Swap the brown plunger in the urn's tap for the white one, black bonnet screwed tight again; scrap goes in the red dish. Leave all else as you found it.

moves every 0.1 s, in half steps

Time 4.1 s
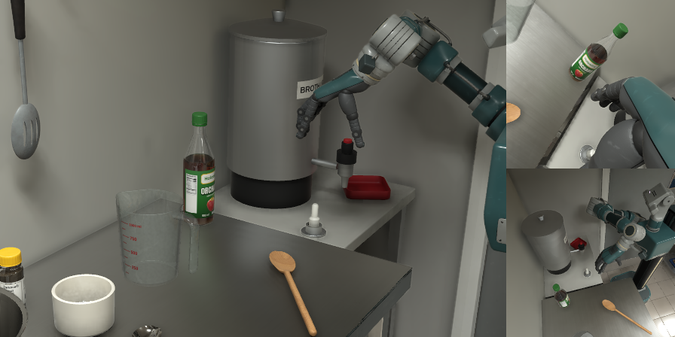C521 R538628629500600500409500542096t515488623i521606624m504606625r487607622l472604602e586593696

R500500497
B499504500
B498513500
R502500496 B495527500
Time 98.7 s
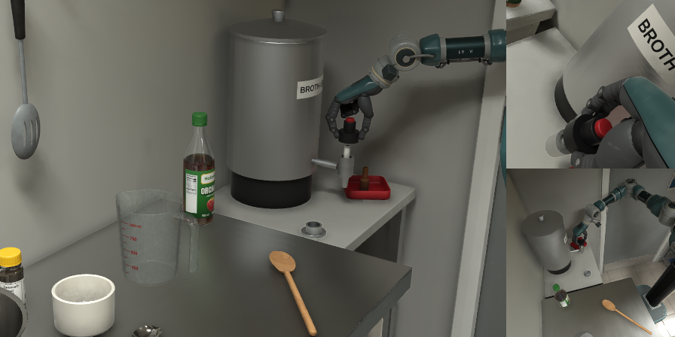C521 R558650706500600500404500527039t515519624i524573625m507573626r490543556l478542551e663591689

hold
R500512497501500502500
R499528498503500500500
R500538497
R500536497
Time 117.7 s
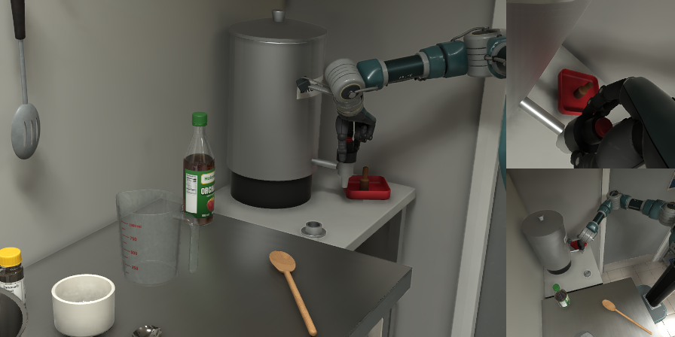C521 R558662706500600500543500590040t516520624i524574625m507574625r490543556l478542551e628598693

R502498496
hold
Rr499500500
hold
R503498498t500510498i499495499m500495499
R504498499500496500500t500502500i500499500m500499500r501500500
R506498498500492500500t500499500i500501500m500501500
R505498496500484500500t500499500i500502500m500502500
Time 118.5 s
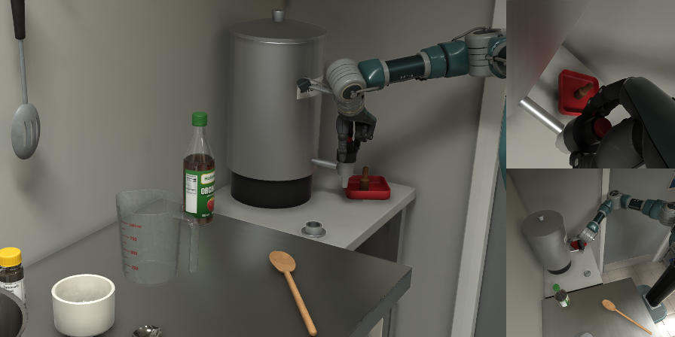C521 R558662706500600500540500591043t517518625i524575626m506575625r491543556l478542551e629598693

R503500498500464500500t499499500i500503500m500503500
R502500499501428502500t499498500i500503500m500503500
R502498499501396502500t499496500i500503500m500503500r500499502l500499502
R502496496501382502500t499497500r500497503
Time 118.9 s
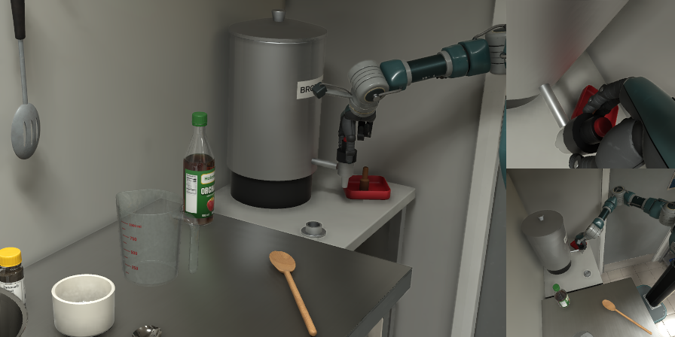C521 R558662706500600500488500599050t516515625i524579626m506579626r491542557l478541552e640596693

R500496497500382500500r499498506l501498505
R499498496500384500500r499499504l500499503
R498498497501390502500
R500496497500406503500r500500502l501499503
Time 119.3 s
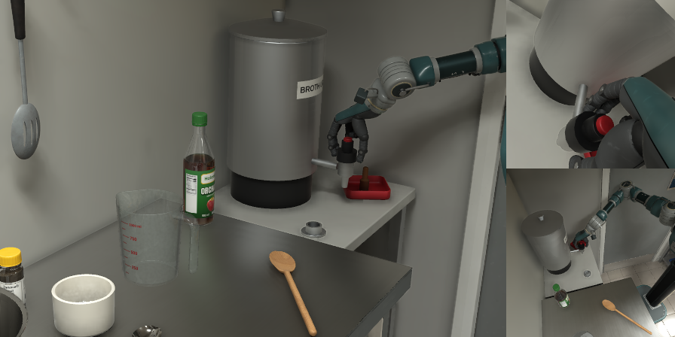C521 R558663706501600500422501563051t515514625i524580626m506580626r490540562l478540556e657593691

R500496497500420503500r500500502
R499496498500428503500r500500502l501499503
R499496498501450504500r500500502
Rr500500502
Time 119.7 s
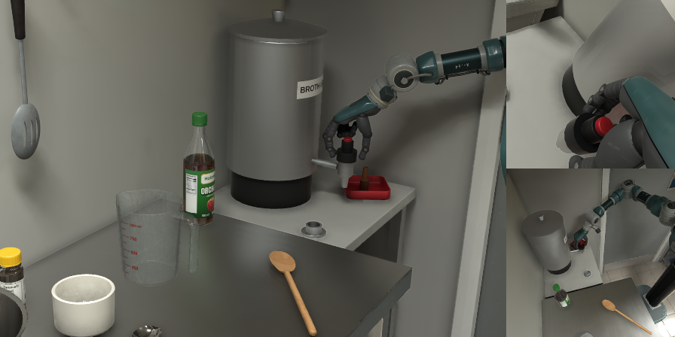C521 R558662706500600500403500526051t515514625i524580626m506580626r490540565l479539559e661592690

hold
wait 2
Rt500502500i500498500m500498500
R500498497500504500500t500508500i500492500m500492500
R500498497500512500500t500504500i500495500m500495500
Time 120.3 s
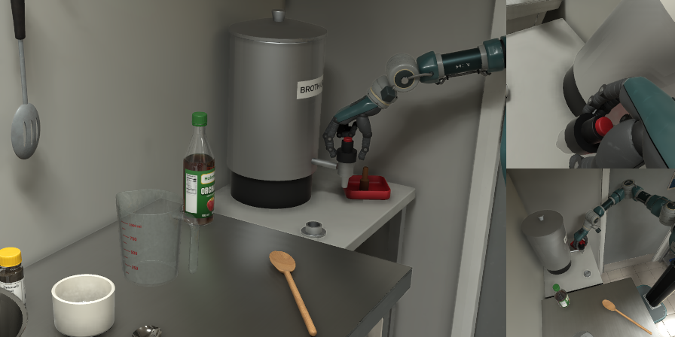C521 R558662706500600500403500526046t515516625i524577626m506577626r490540566l479539559e661592690

R501500494500524500500t500506499m500497499
R502500496500546497500t501510498i499496499m500496498r500500497l500501498
R502500496500566497500t502517497i499493499m500493498l501500497
R500500497500578500500t502514497i499492498m499492498r500500497l501500497
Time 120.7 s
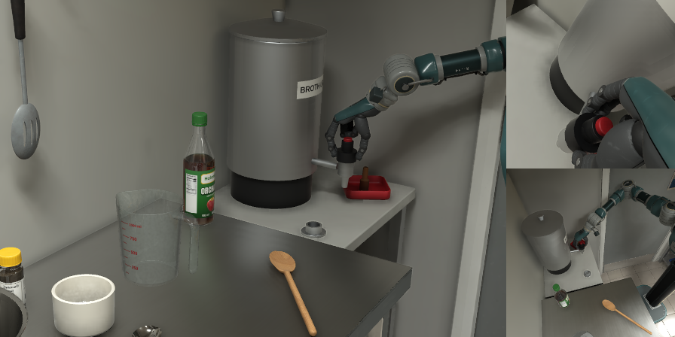C521 R558662706501600500415501553041t514520624i524576625m507576625r490540563l479539557e660593690

R500500497501594502500t502516497i499490498m499490498r500500497l501500498e454506513
R500500497500610500500r500500497l500500498
R500498497500618500500r500500497l500500498
R502498499500620500500r500500497l500500498
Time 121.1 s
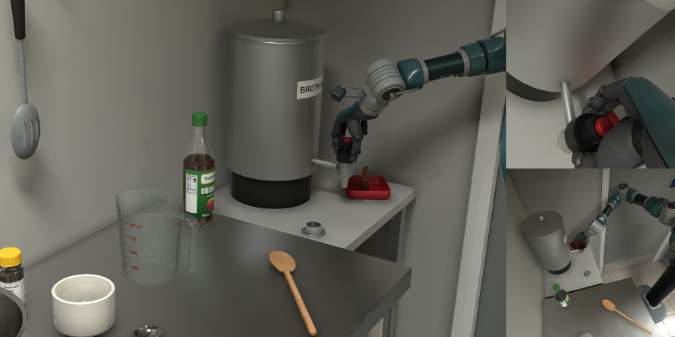C521 R558662706500600499461500592040t515520624i524575625m506575625r490540561l479539555e647595693

R502498499499620498500e392514505
R502498496499612498500r500501498l500501498
R502498496500574497500
hold
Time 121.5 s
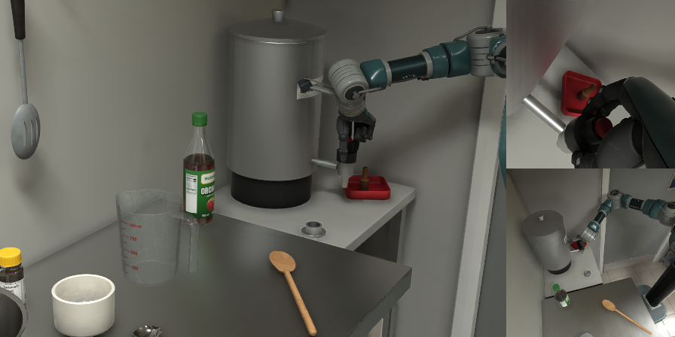C521 R558662706500600500541500591040t515520624i524574625m506574625r490541558l479540552e629598693

Rm500492498r499501499l500501499
R505498496500500500500
hold
Rr500502499l500501499
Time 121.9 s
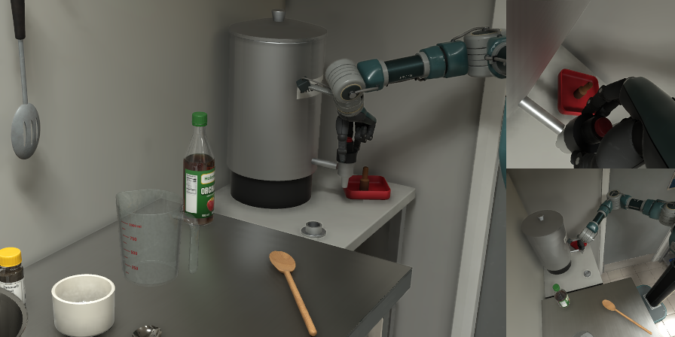C521 R558662706500600500543500590040t516520624i524574625m506574625r490542556l478542551e628598693

Rt500509499i499496500m500496499r500501500
R503498498500496500500t499500500i500499500m500499500r500499500l500499500
R503498498500490500500t500499500i500501500m500501500l500499501
R500500497500482500500t500499500i500502500m500502500
R500500497500458500500t500499500i500502500m500503500
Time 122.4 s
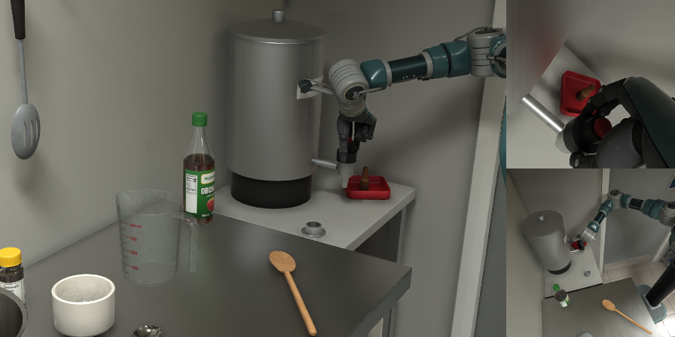C521 R558662706500600500537500593043t516517625i524576625m506575625r490541557l478541552e630598693

R500498497500422500500t500498500i500503500m500503500
R502498499500394500500t500496500i500503500m500503500
R503498498501382502500i500502500r500500502l501500502
R502498496501382502500t499498500m500502500r500499504l501498503
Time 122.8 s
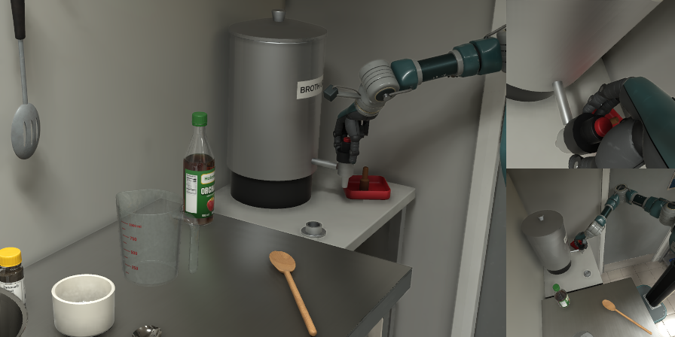C521 R558663706501600500474501596050t516514625i524579625m506579625r490541557l478541552e646595693

R499498496500386503500l501499505
R498498497498396501500i499500500r500500505
R499498498500410503500r500500504l500500503
R500496497500422503500r500501503
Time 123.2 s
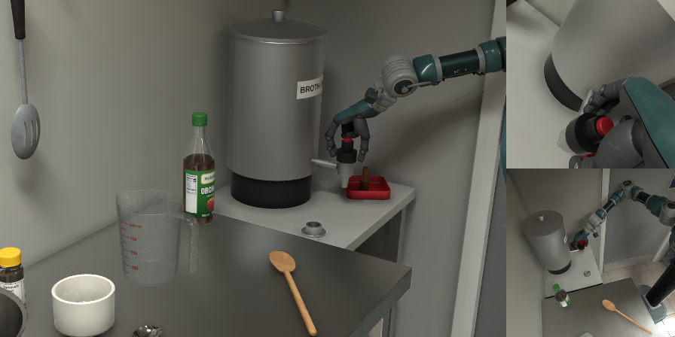C521 R558663706501600500413501549051t515514625i524579625m506580625r490540564l478539558e659593691

R500496497500432503500r500500502l500500502
R499496498501456502500r500500502
Rl501500501
hold
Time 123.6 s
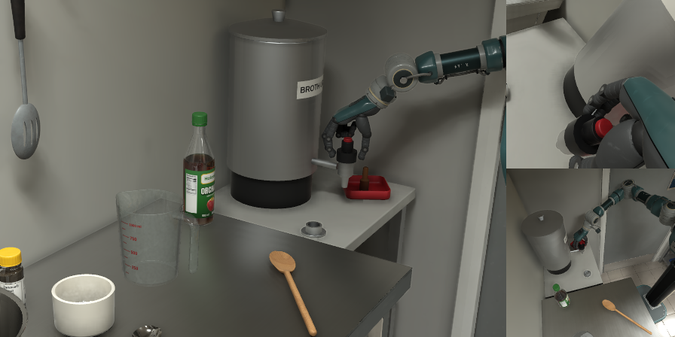C521 R558662706500600500403500525051t515513625i523579625m506580625r490540566l478539559e660592690

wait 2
Rt500506500i500494500m500494500
R503500498500504500500t500512500i500489500m500489500
R502498496500512500500t500504500i500499500m500498500
R502500496500524500500t501508498i500497499m500497498r500500498l500500499
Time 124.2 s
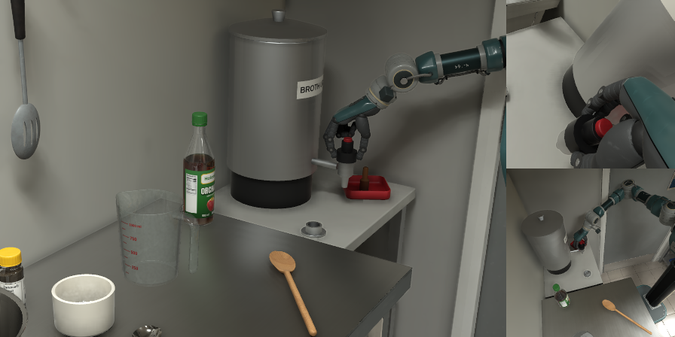C521 R558662706500600500404500528042t515518625i524575626m506575626r490540566l479539559e661592690

R504500495500546500500t502514497i499494499m500494498r500500497l500500497
R502500496500566500500t502516497i499492499m500492498l501500497
R502498496500580500500t502516497i499489498m500490498r500500497
R500500497500594500500r500500497l501501498e450506513
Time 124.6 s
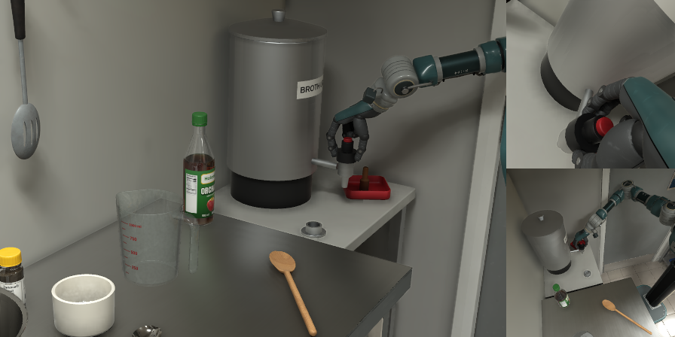C521 R558662706500600499423500564040t515521624i524575626m507576625r490540563l479539556e658593691

R500500497500608500500l500500498
R503498498502618499500r500500497l500500498
R503500498500620497500l500500498
R503500498499620498500r500501497l500501498
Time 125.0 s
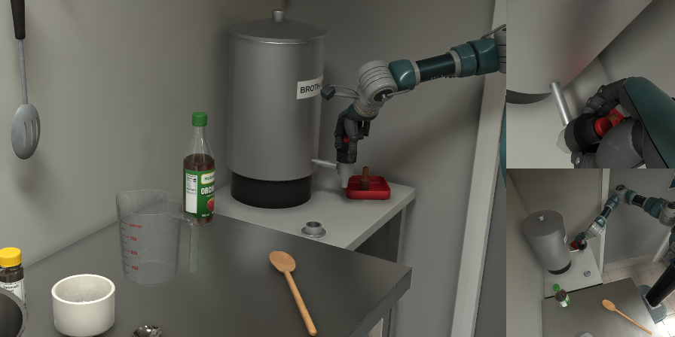C521 R558662706499600500480500598040t516520624i525575625m507575625r490540560l479540554e642596693

R503498498499612498500
R504498495502574499500
Ri498491499r500501499l500501499e470500498
hold
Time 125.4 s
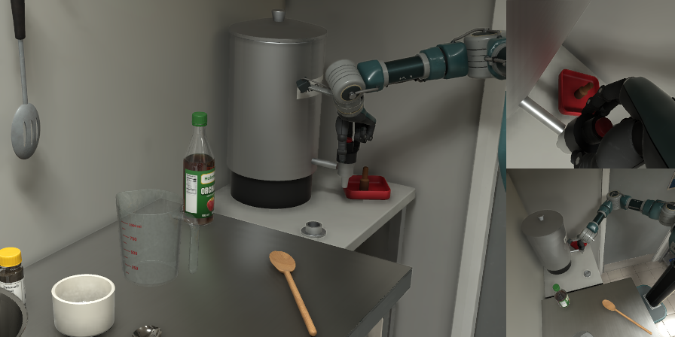C521 R558663706500600500543500590040t516520624i525574625m507575625r490541557l478541552e628598693

hold
Rr499501499l500501499
R502498496500500500500
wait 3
R503498498500496500500t500510498i499494499m500495499
